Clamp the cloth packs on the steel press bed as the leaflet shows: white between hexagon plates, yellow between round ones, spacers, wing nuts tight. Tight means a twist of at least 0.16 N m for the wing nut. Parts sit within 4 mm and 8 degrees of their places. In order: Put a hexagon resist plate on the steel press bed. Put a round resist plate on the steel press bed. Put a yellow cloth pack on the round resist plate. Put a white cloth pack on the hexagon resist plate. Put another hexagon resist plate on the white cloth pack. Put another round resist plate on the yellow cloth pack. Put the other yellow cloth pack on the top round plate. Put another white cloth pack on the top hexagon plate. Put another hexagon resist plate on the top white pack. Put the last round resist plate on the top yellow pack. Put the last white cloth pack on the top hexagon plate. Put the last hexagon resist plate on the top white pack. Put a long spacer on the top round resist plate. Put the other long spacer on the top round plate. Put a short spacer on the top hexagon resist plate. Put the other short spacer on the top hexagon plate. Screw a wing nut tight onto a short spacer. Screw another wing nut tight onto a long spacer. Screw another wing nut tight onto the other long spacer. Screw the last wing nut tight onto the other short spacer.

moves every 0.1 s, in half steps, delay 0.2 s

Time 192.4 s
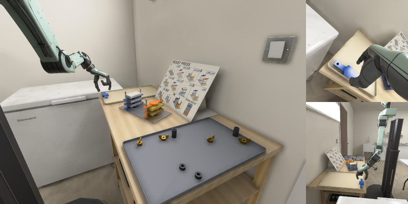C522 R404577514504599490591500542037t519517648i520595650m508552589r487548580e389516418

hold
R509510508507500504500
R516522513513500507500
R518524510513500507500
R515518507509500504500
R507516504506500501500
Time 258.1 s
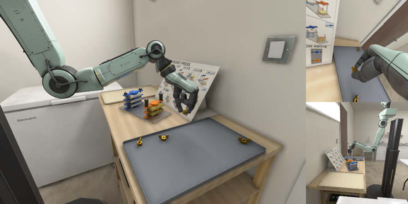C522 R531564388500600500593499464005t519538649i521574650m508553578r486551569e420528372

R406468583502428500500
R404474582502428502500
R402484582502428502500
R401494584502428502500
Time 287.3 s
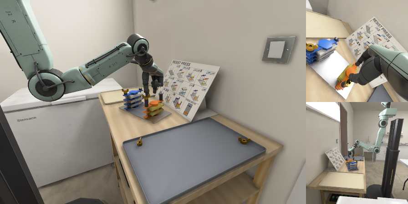C522 R496558428500600500552500585019t526531649i520585650m508552590r486549579e409530370

R470502476500496500500t494493501
R465502491500496500500t498491501
R464502505500496500500t500492501
R470500518500496500500t503493501
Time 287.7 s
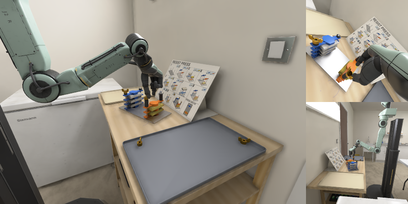C522 R493558422500600500549500587016t516533647i520585650m508552590r486549579e406530368

R480500531500496500500t504495501
R493500535500496500500t506498501
R507500534500496502500t506501501
R521500529500496500500t506504500
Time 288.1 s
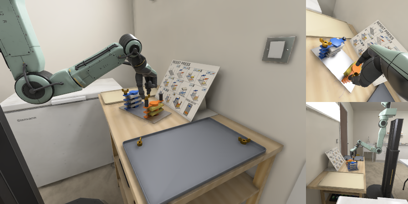C522 R487558425500600500547500588026t514523648i520585650m508552590r486549579e402531367

R531500519500496500500t504506500
R536500505t501509499
R535500491502496498500t498509499
R530502475500494498500t494509499
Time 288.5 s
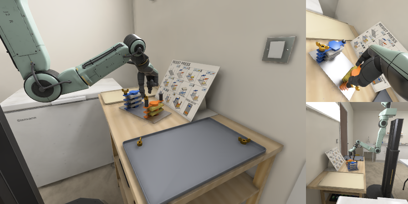C522 R490558431500600499544501590029t524520650i520585650m508552590r486549579e408530370

R519502465500496500500t493504499
R506502462500496500500t491499500
R489502463500496500500t491495500
R477502471500496500500t493492501
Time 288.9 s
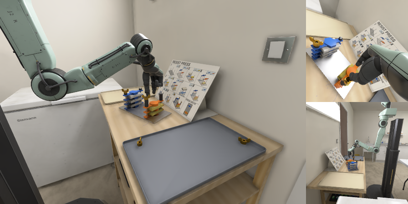C522 R496558428500600500542500591016t525534648i520585650m508552590r486549579e412530370

R473502482500496500500t496491501
R475502493500494500500t499492501
R480500500t502494501
R487500503500498500500t504495501
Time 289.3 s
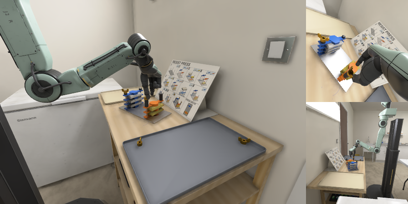C522 R492559422500600500539500592019t515530648i520585650m508552590r486549579e408530368

R493500503t505497501
Rt505498501
R498500500t505500500
hold
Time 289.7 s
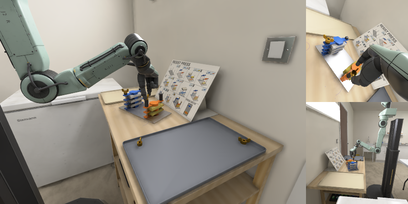C522 R489559422500600500537500593025t515525649i520585650m508552590r486549579e406530368

Rt503505500i500498500
R498500498500504500500t501509500i500495500
R497498495500510500500t501512500i500492500
R497498493500518500500t501504499i500498500
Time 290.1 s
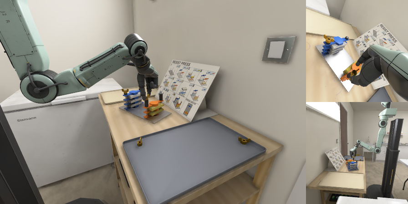C522 R489559422500600500537500593025t518525649i520585650m508552590r486549579e406530368

R499500496500526500500t502512497i501491498m500500498r500500499
R499500496500538500500t503521494i503482495m500499496r500500496
R498498498500550500500t504527492i504475492
R496498497500558500500m500500496r500500497
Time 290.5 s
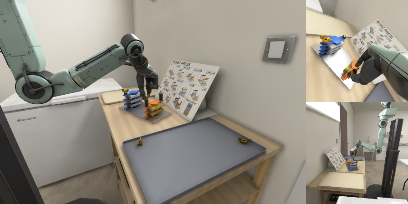C522 R489559420500600500548500588014t518532648i520579649m508552589r486549579e402531367

R496500499498560498500m500500496r500500497
R498502500498562498500t505515495i502487495m500500496r500500497
R498502500500564500500t506507498i502491497m500500496r500501497
R498502498500564500500t506504499i501495498m500500496r500501497
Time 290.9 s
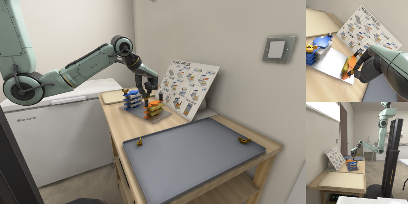C522 R488558420500600500579500561000t515548645i522567647m508552584r486549575e394531364

R498504498498562500500t507499501i500499500m500500496r500501497
R498504498498558500500t507495503i498503501r500501497
R496504497498550500500t508492503i498505502m500501498r500501497
R496504497498538502500t508494503i498504502m500502499r500501499
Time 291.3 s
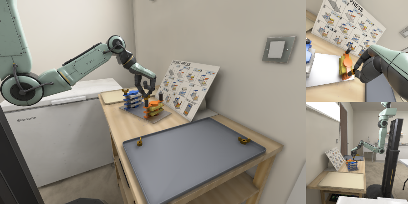C522 R488558420500600501597500524000t512549644i524567647m508552579r486550571e394531363

R497504495498528502500t510493503i498505502m500501502r500500502
R497504495498520502500t511492504i498506502m500500504r500499504
Rt511492504m500499505r500499504
Ri497508502m500500505r500499504
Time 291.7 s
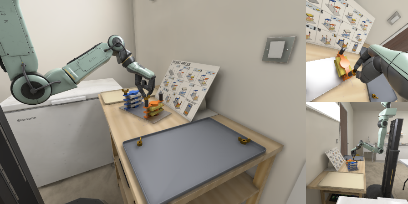C522 R489558421500600501600500490000t508547644i524566648m508553577r486551569e397531365

Rt512491504m500500504r500499504
Rm499500504
R495504493498492500500t509491503i498509502r500499502
R495504493498466500500t511487504i497511503m500500503r500500502
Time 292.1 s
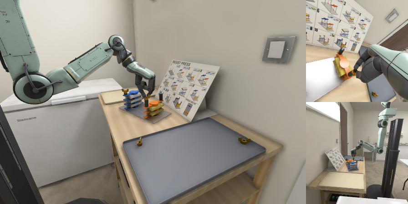C522 R489558421500600500599500487000t508547645i524566648m508553584r486549574e398531366

R497504493500444500500t511484504i497515503m500500503r500500503
R497502495500438500500t506483503i497515502r500500503
R499498496500440500500t508487502i497514501m500500502
R502490498500446500500t505494501i498508500
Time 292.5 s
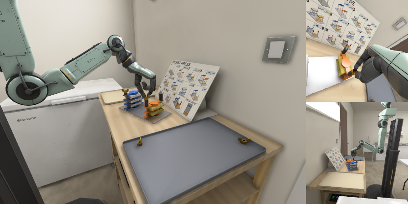C522 R488558420500600500599500512002t512541647i522571649m508552588r486549577e395531363

R502474500500458498500t503498501i499502500r500500501
R500464500500472498500t500501500i500499500
R500476500500486500500i500498500
hold
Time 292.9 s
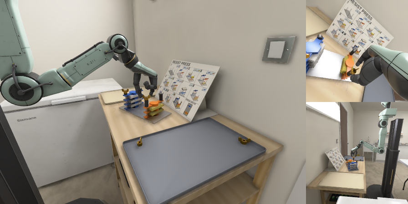C522 R488557420500600500588500547021t520528649i520585650m508552589r486549579e394531363

Ri500499500
hold
R507496495i500499500
R526484485500496500500t501505499i501495499m500500499r500500499
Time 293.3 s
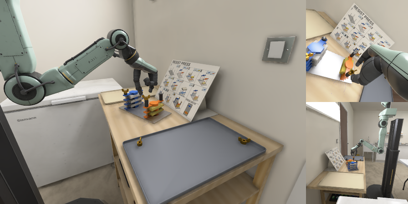C522 R488552420500600500583500556019t519529649i520584650m508552589r486549580e396531364

R551472472500494500500t500501500i500499500m499500500r501500500
R578466457500492502500m500500501
R599466445500488502500m500500501
R608466438500488500500
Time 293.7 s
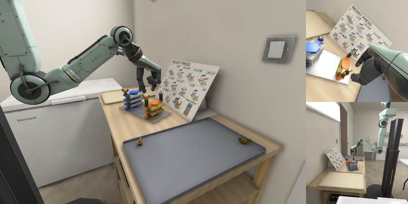C522 R494549417500600500582500557015t520532648i521581650m508552589r486549579e401531367

R607466436500490500500i500499500r499500500
R605466438498490498500
R606466440498488498500
R606466440500488500500
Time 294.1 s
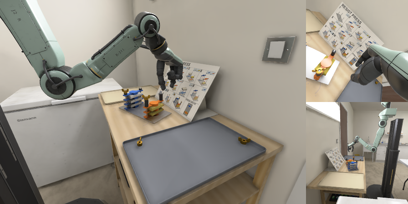C522 R517542404499600500576500565017t519531649i520582650m508552590r487549580e424527369

R607464438500490500500
R607464438498490498500
R604466440498488498500
R597468442500490498500
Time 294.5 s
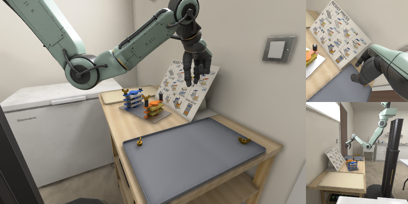C522 R541534391499600500570501571017t519531649i520582650m508552590r486549580e448517365

R592470447500492498500
R583472454498492498500
R573476460498492498500
R567478463500492498500
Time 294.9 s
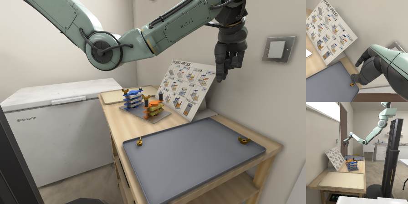C522 R563527378499600500564501577017t519531649i520582650m508552590r486549580e469502358

R560482467501494496500
R551488472499496496500
R546492475498496498500
R541498480498496498500
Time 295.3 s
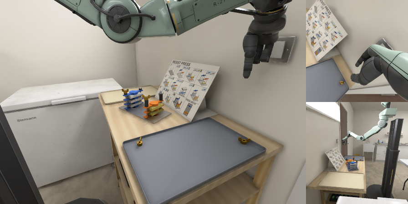C522 R577523370499600500559500581017t519531649i520582650m508552590r486549580e482485353

R529514488
R516526493500498498500
R505520497
hold
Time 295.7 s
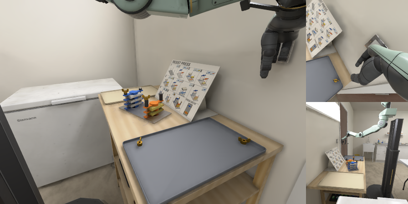C522 R587522364499600500556500583017t519531649i520582650m508552590r486549580e489471350

R500502502498500500500
hold
hold
hold
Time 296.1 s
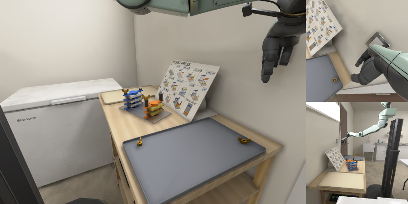C522 R587525364500600500556500583017t519531649i520582650m508552590r486549580e490469350

hold
R500502502
R500512502e500514500
R500524500e500528500
R500534500e500536500
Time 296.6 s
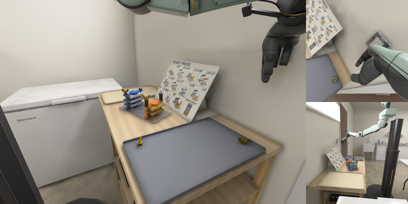C522 R588525364500600500556500583017t519531649i520582650m508552590r486549580e490469350

R500540500e500538500
R500550500e500540500
R500552500e500542500
R500544500e500544500
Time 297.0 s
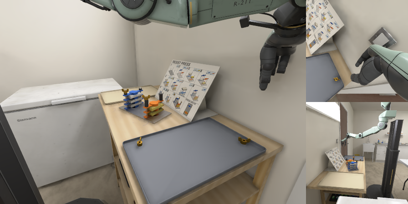C522 R588532364500600500556500583017t519531649i520582650m508552590r486549580e490476350

R500542500e498544500
R500540500e500542500
R500540500e500542500
R500544500e500544500
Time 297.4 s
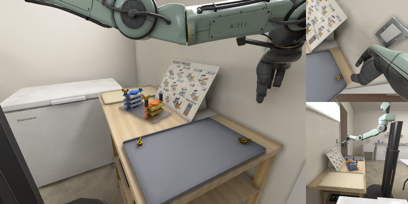C522 R588543364500600500556500583017t519531649i520582650m508552590r486549580e490486350

R500544500e498544500
R500542500e498544500
R500540500e500544500
R498544500e500544500
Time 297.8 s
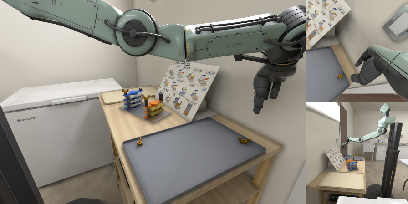C522 R588553364500600500556500583017t519531649i520582650m508552590r486549580e490495350

R500542500e500542500
R500542500e500542500
R500540502e500542500
R500540502e500542500
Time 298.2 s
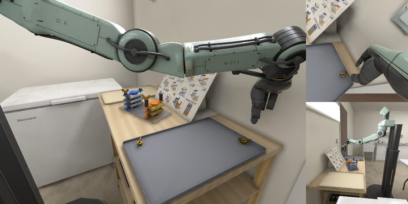C522 R587561364500600500556500583017t519531649i520582650m508552590r486549580e490505350

R500538500e500542500
R500534500e500542500
R500526500e500536500
R500514500e500522500
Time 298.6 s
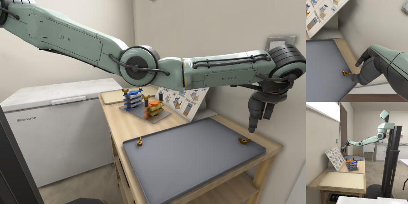C522 R587570364500600500556500583017t519531649i520582650m508552590r486549580e490514350

Re500506500
hold
hold
hold
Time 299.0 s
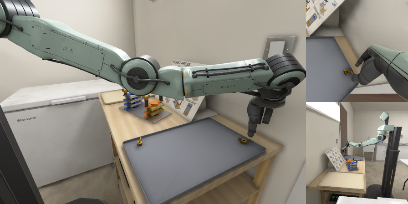C522 R588575364500600500556500583017t519531649i520582650m508552590r486549580e490519350

R500510500
R500516500
R500512500
hold
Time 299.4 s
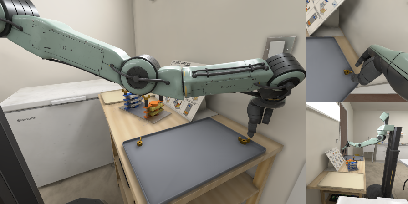C522 R588575364500600500556500583017t519531649i520582650m508552590r486549580e490519350

R500502500
hold
hold
hold
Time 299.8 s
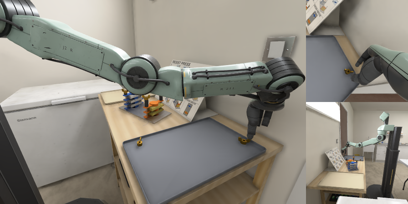C522 R588577364500600500556500583017t519531649i520582650m508552590r486549580e490519350

hold
R488512498502500500500
R476524495
R476526495500498498500
R484520497
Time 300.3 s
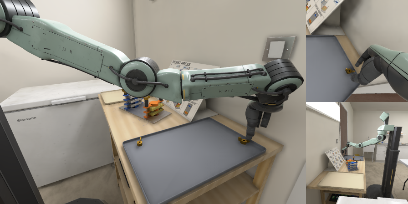C522 R586579364500600500556500583017t519531649i520582650m508552590r486549580e489521350

R490520498
R498518500
R500516500
R500508500
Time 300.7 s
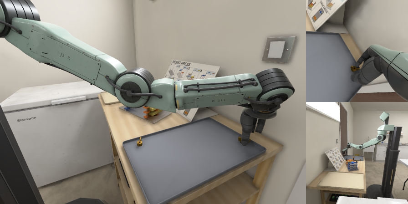C522 R583583363501600500555499584017t519531649i520582650m508552590r486549580e486528349

R495504495
R492502490
R491502486
R491504486
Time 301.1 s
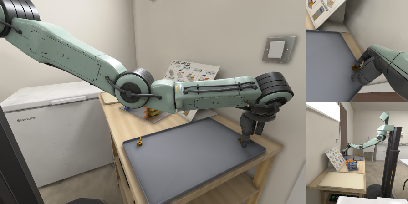C522 R583585362501600501555499584018t519531649i520583650m508552590r486549580e485528349

R495498493500500502500
R502492502
R514486509
R522482511
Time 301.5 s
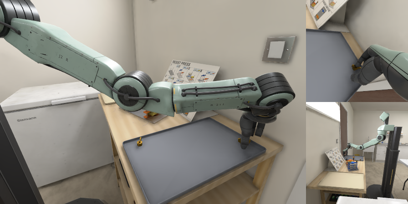C522 R581585360501600501555499584017t519531649i520582650m508552590r486549580e484530348

R517488508
R505496503
R502498500
hold
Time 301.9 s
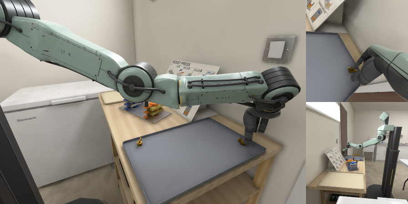C522 R585582362500600500555500584017t519531649i520582650m508552590r486549580e488524349

hold
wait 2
R495500505500498500500
R490502508500496500500
R493512507
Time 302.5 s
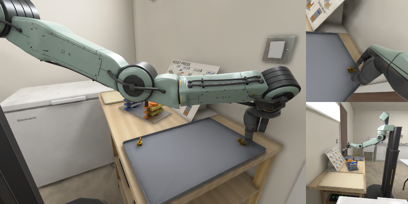C522 R585582362500600500555500584017t519531649i520582650m508552590r486549580e488524349

R497524504
R500526500
R500520500
R498512500
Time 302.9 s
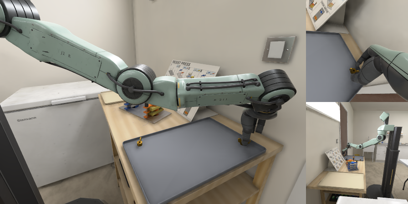C522 R583584363500600500553500585017t519531649i520582650m508552590r486549580e487526349

hold
hold
Rt500504500i500496500
Rt500505500i500494500
